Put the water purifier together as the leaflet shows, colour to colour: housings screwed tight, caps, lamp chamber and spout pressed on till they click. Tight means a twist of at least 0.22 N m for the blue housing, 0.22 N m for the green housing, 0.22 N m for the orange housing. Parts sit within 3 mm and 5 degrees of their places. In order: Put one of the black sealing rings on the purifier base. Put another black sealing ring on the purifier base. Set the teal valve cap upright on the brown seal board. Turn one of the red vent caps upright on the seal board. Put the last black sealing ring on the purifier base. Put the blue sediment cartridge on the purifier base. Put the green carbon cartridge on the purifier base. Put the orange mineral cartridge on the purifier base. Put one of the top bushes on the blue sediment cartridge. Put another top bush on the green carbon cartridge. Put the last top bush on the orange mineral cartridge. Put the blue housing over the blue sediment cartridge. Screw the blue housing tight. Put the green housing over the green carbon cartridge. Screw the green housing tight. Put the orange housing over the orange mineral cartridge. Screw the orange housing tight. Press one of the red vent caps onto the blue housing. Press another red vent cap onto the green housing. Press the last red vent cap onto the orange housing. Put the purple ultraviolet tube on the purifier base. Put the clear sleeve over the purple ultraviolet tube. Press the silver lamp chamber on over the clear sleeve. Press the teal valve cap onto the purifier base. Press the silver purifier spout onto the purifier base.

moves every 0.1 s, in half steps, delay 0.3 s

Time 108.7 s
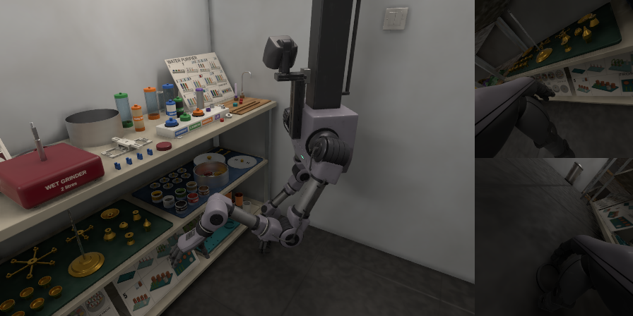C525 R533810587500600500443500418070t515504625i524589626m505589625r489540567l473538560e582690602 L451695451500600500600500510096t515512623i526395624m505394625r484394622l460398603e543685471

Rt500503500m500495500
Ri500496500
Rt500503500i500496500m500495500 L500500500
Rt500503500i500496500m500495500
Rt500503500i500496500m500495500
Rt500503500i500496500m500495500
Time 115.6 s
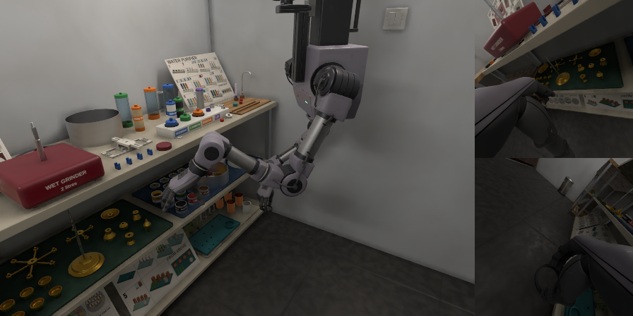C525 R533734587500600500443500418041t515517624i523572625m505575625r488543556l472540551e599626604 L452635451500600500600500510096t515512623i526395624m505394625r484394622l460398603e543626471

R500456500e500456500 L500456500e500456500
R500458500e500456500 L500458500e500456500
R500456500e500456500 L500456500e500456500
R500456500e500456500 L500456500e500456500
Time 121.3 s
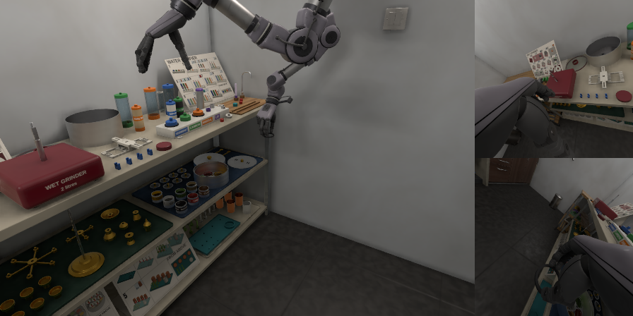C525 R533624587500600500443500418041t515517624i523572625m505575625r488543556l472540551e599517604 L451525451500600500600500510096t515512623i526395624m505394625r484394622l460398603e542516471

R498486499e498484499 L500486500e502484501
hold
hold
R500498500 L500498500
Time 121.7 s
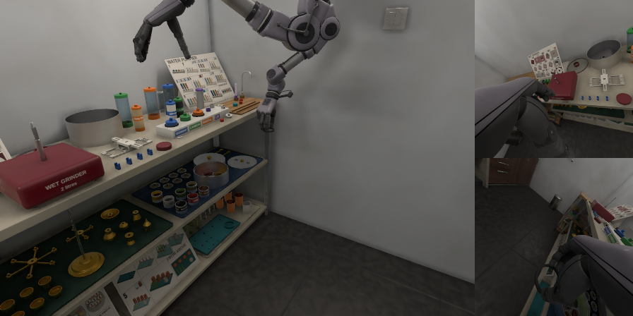C525 R533618587500600500443500418041t515517624i523572625m505575625r488543556l472540551e598509603 L451519451500600500600500509096t515512623i526395624m505394625r484394622l460398603e543509471

hold
hold
R487480500
R472460497
R453442495
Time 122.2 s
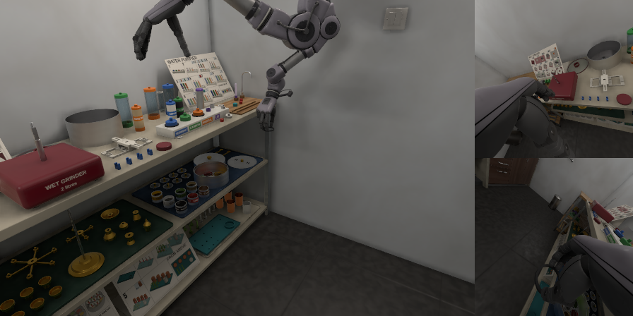C525 R533617587500600500443500418041t515517624i523572625m505575625r488543556l472540551e598509603 L451518451500600500600500510096t515512623i526395624m505394625r484394622l460398603e543508471

R443430493
R434420495
R434418495
R433418492
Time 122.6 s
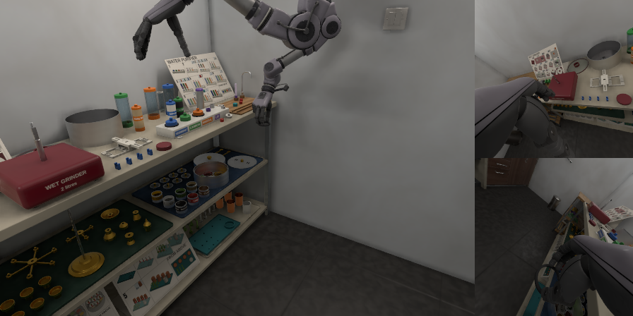C525 R526608587500600500443500418041t515517624i523572625m505575625r488543556l472540551e599508603 L451518451500600500600500510096t515512623i526395624m505394625r484394622l460398603e543508471

R433416492
R437422493
R446432497
R465458497
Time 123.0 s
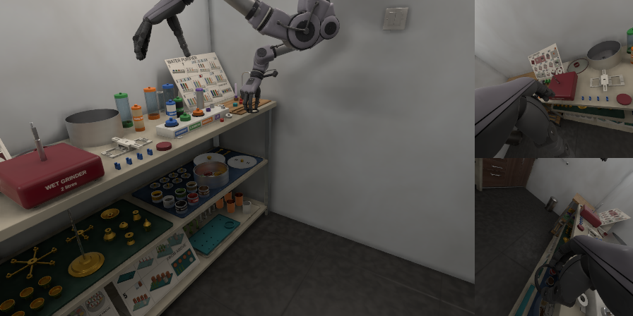C525 R513591585500600500443500418041t515517624i523572625m505575625r488543556l472540551e598509604 L451518451500600500600500510096t515512623i526395624m505394625r484394622l460398603e543508471

hold
hold
hold
B501500500
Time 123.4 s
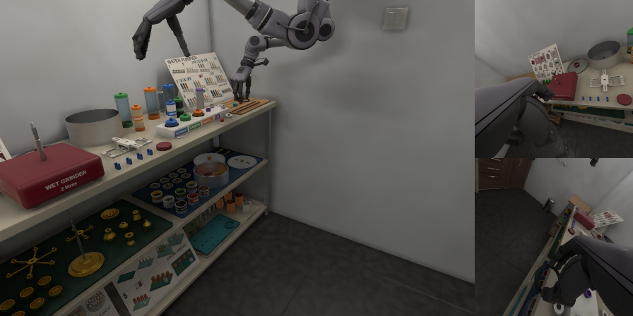C525 R503579584500600500443500418041t515517624i523572625m505575626r488543556l472540551e593510605 L451518451500600500600500510096t515512623i526395624m505394625r484394622l460398603e543508471

B507501501
B518503503
B531505506
B543507509
R496498501 B553509511
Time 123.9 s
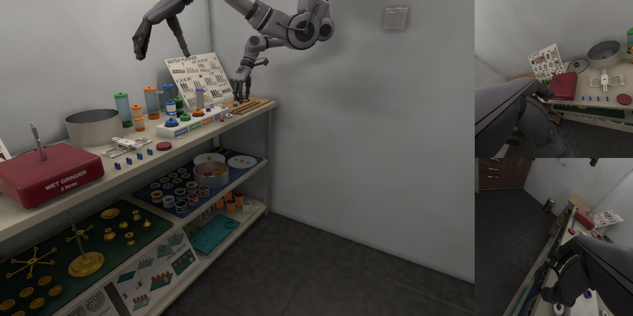C525 R503580584500600500444500417041t515517624i523572625m505575626r488543556l472540551e592510604 L451518451500600500600500510096t515512623i526395624m505394625r484394622l460398603e542508471

B560510512
B565511513
B564511512
B562511512
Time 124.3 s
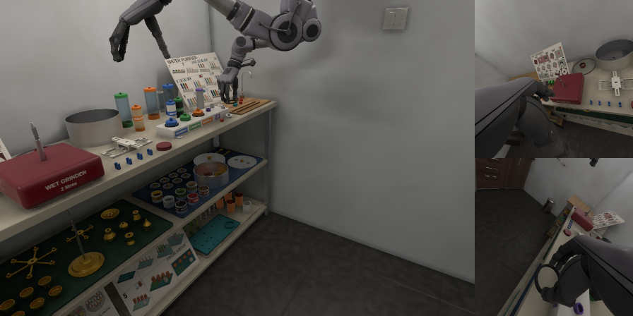C525 R486580578500600500445500416041t515517624i523572625m505575626r488543556l472540551e574510600 L437518444500600500599500512096t515512623i526395624m505394625r484394622l460398603e528508466

B557510511
B550508510
B540506508
B528504506
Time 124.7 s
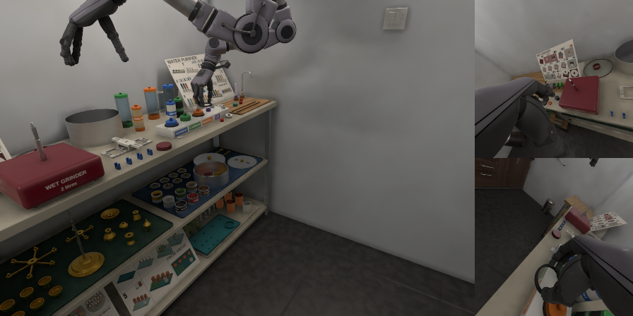C525 R458579567500600500449500414041t515517624i523572625m505575626r488543556l472540551e546510593 L414518431500600500599500515096t515512623i526395624m505394625r484394622l460398603e504508456

B514503503
hold
hold
L502500501
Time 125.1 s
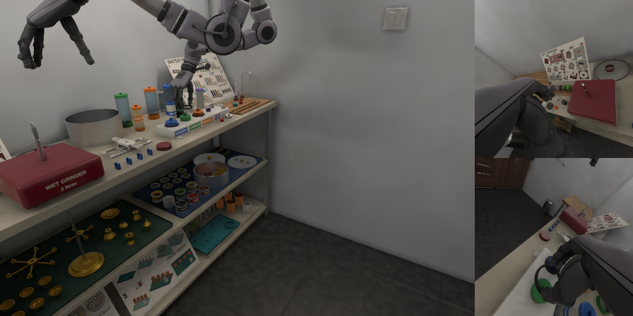C525 R439579559500600500451500413041t515517624i523572625m505575626r488543556l472540551e527510587 L398518422500600500598500518096t515512623i526395624m505394625r484394622l460398603e489508450

hold
hold
hold
R497516512500506500500
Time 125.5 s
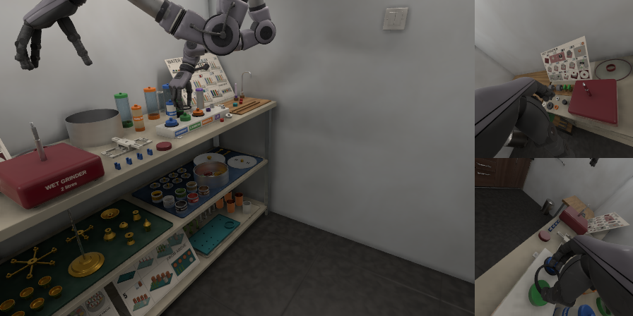C525 R439580559500600500451500413041t515517624i523572625m505575626r488543556l472540551e526510587 L398518422500600500598500518096t515512623i526395624m505394625r484394622l460398603e488508449

R497534523500512500500
R497540523500512500500
R498536514500510500500
R499520506
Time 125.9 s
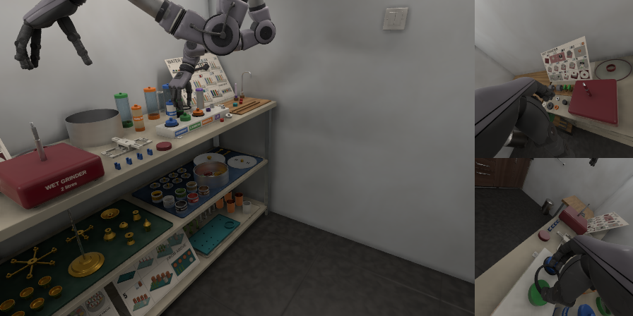C525 R439581560500600500449500414041t515517624i523572625m505575626r488543556l472540551e526510587 L398518421500600500598500518096t515512623i526395624m505394625r484394622l460398603e488508449

R501508503
hold
R500500500
hold
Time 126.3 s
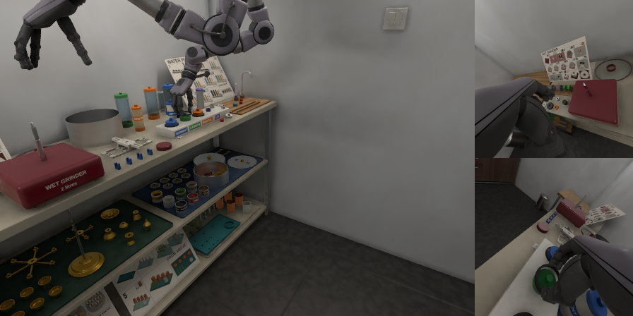C525 R438588563500600500444500417041t515517624i523572625m505575626r488543556l472540551e524510589 L398518421500600500598500518096t515512623i526395624m505394625r484394622l460398603e488508449

R498502499
R496506498
R496510498
R498512499
R498512499
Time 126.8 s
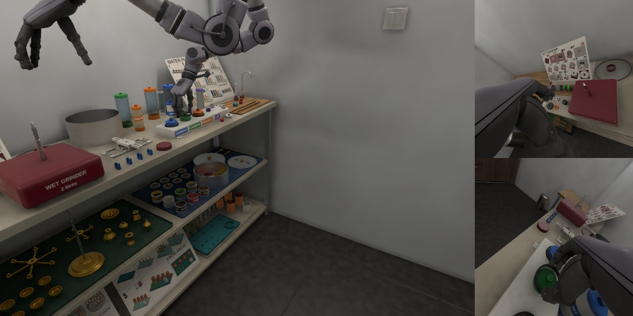C525 R438588563500600500444500417041t515517624i523572625m505575626r488543556l472540551e524510588 L398518421500600500598500518096t515512623i526395624m505394625r484394622l460398603e488508449

R499510497
R501508498
R500508500
hold
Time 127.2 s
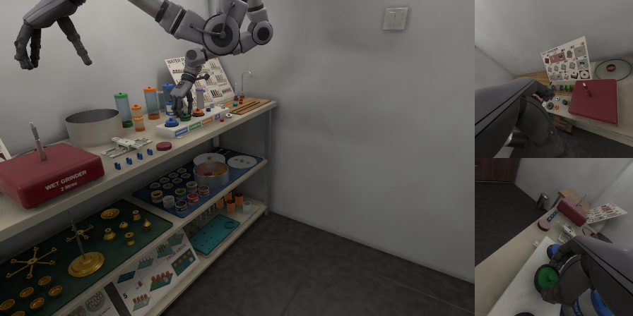C525 R437591563500600500444500417041t515517624i523572625m505575626r488543556l472540551e523511588 L398518421500600500598500518096t515512623i526395624m505394625r484394622l460398603e488508449

hold
hold
R500500500
hold
hold
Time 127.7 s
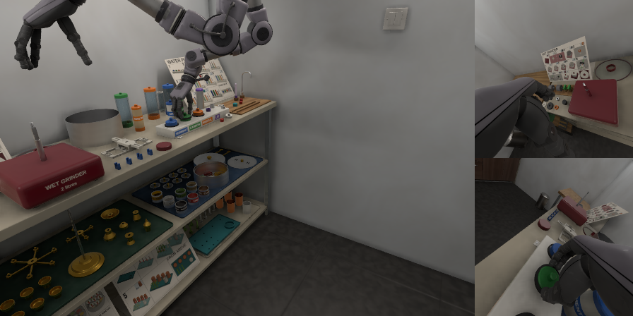C525 R437591563500600500444500417041t515517624i523572625m505575626r488543556l472540551e523511587 L398518421500600500598500518096t515512623i526395624m505394625r484394622l460398603e488508449

hold
R500500500
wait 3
Rr500500499
Rt500507500i500499500m500497499r500499500
Rt500499500i501506500m500504499r500498504l500498504
Rt500491500i501514500m500511500r500499505l500499505
Rt500488500i501515500m500513500r500497507l501498507
Rt500489500r500499507l500499505
Rt500495500
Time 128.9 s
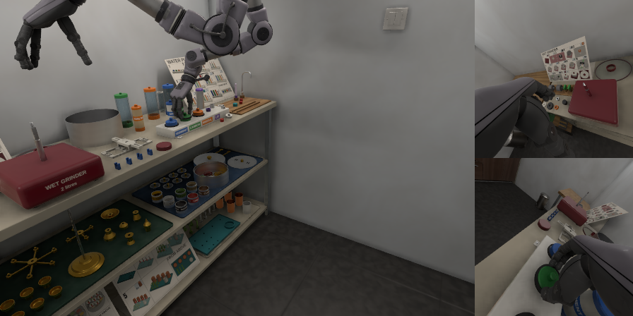C525 R438591563500600500444500417042t515517624i523573625m505575625r488542557l472540552e523511587 L398518421500600500598500518096t515512623i526395624m505394625r484394622l460398603e488508449

hold
hold
R499486502500504500500
R496464505500510500500
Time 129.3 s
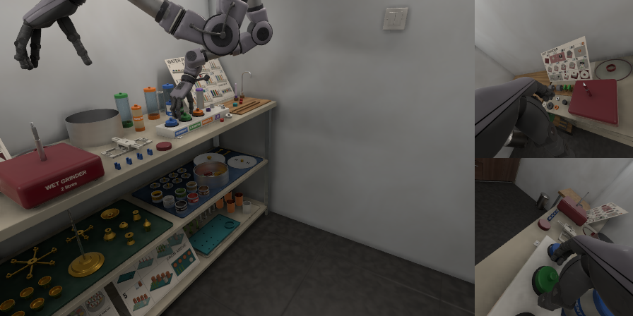C525 R437591563500600500444500417067t515505624i524588625m505588625r489540566l473538559e523511587 L398518421500600500598500518096t515512623i526395624m505394625r484394622l460398603e488508449

R479446519500520500500
R455438537500532500500t500501500i500499500
R441442551500538500500t500504500i500496500m500496500
R435448554500540500500t500503500i500498500m500499500
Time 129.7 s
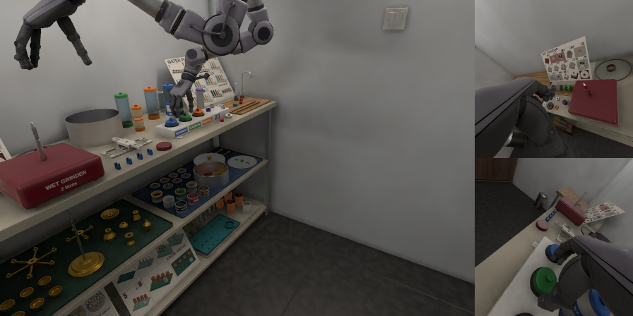C525 R437588563500600500441500419068t515505624i524588625m505588625r489540566l473538559e524510588 L398518421500600500598500518096t515512623i526395624m505394625r484394622l460398603e488508449

R445466546500534500500t500507500i500497500m500497500r500500498l500500499
R460484533499524502500t500502500i500498500m500498500r500499500l500500501
R477498518502514501500t500502500r500499500l500500501
Rt500506500i500496500m500496500r500500499l500500499
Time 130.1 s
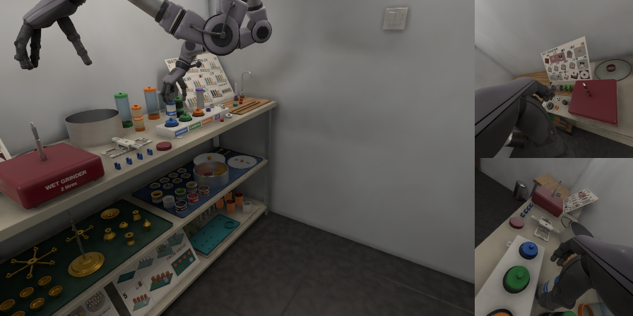C525 R426576573500600500423500437063t515508624i524585625m505586625r489540566l473538559e522509596 L398518421500600500598500518096t515512623i526395624m505394625r484394622l460398603e488508449

Rt500501500i500499500m500499500r500501500l500500499
Rt500499500l500499500
Rr500500501l500500501
R499510502
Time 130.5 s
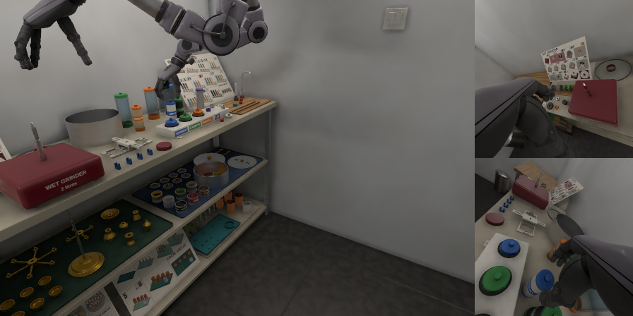C525 R420574577500600500416500446056t515512624i524583625m505584625r489539566l473538560e519509598 L398518421500600500598500518096t515512623i526395624m505394625r484394622l460398603e488508449

R499526502497498501500
R499536502
R500536500
R500526500t500504500i500496500m500496500
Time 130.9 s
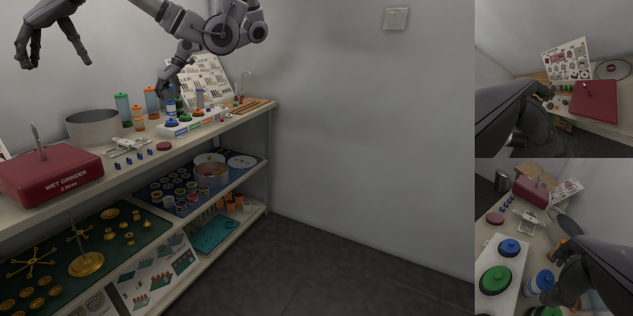C525 R421575577500600501416500446056t515511624i524582625m505583625r489540566l473538560e519509598 L398518421500600500598500518096t515512623i526395624m505394625r484394622l460398603e488508449

R500516500t500505500i500495500m500495500
R500508500t500505500m500495500
Rt500504500m500499500
Rt500509499i500496500m500496499r500500498l500500498
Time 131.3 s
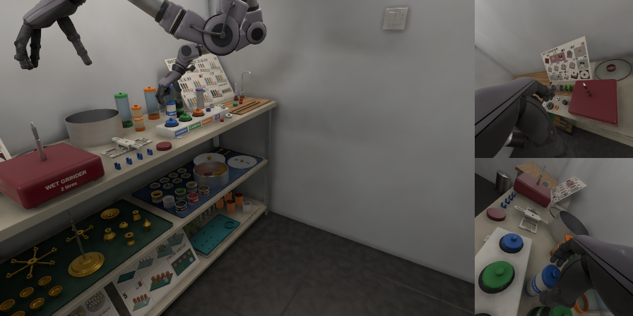C525 R420582577500600499416499445056t515511624i524582625m505583625r489540566l473538560e517510596 L398518421500600500598500518096t515512623i526395624m505394625r484394622l460398603e488508449

Rt500502500i500497500m500497500r500500501l500499500
Rt500503500i500495500m500494500r500500501l500500501
Rt500504500i499493500m500492500r500500501l500500501
Rt500508500i500495500m500490500
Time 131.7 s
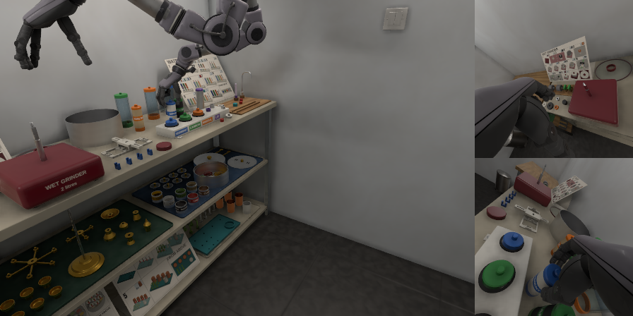C525 R420583577500600499416499445044t515518624i523577625m505578625r489540566l473538559e517510596 L398518421500600500598500518096t515512623i526395624m505394625r484394622l460398603e488508449

Rt500501500i500499500m500499500
Rt500508498i500498499m500498498r500500499l500500499
R502494501t501515497i500495499m500495498r500500497l500500497
R501476498500496500500t501518496i499492498m500492497
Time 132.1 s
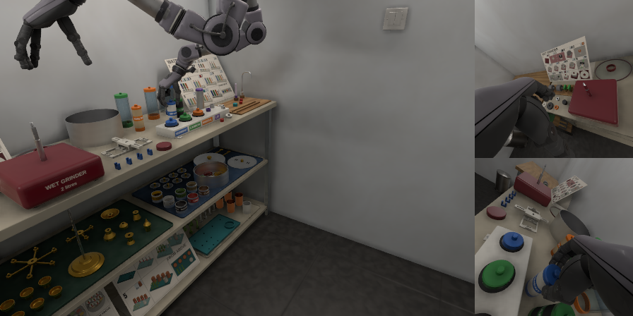C525 R420583577500600499416499445037t515520625i523571626m505572626r489540566l473538560e517510596 L398518421500600500598500518096t515512623i526395624m505394625r484394622l460398603e488508449

R501454494500490500500r500500497
R501436483500480500500t501517496i499491498m500490497r500500497l500500498
R505426469500474500500l500500498
R507422453500468500500t502517496r500500497l500500498
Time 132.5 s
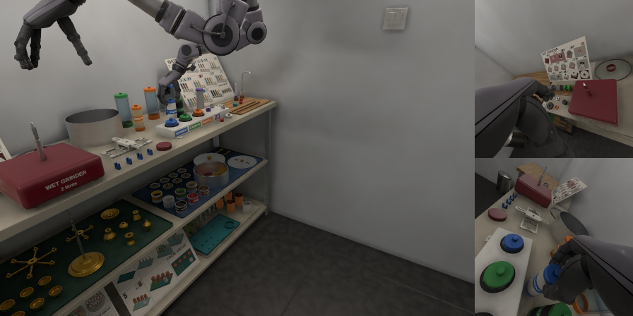C525 R421579577499600499417499444035t515522624i523572625m505573625r489540563l473538557e517510596 L398518421500600500598500518096t515512623i526395624m505394625r484394622l460398603e488508449

R510432437500466500500r500500497l500500498
R513456421498466499500
R516478409498468499500r500501497l500501498
R514494412498470499500
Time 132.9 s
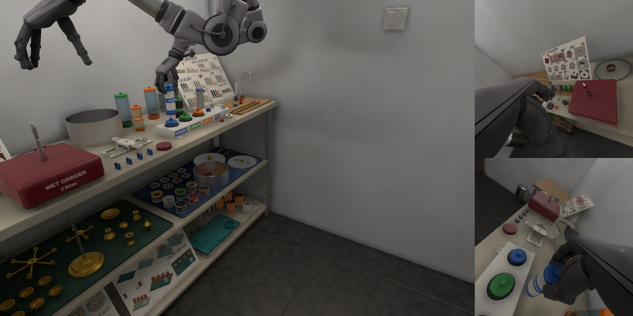C525 R422564570499600500430500429034t515522624i523571625m505572625r489540560l473538555e518509599 L398518422500600500598500518096t515512623i526395624m505394625r484394622l460398603e488508449

R514500423499474497500
R509508445501480498500r500502499l500501499
R506512466500488500500
R502510486500494500500
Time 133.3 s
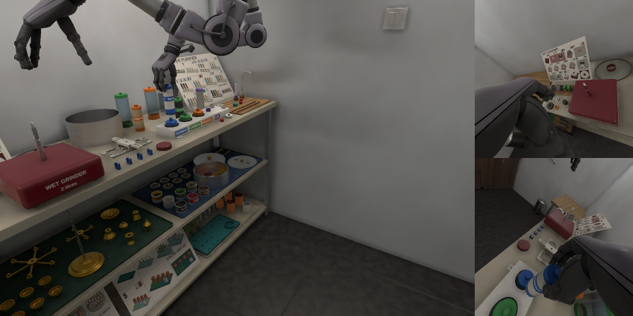C525 R425560552499600499448499415034t515522624i523571625m505572625r488541557l473538553e516513582 L398518421500600500598500518096t515512623i526395624m505394625r484394622l460398603e488508449

Rl500501499
R500500500
hold
hold
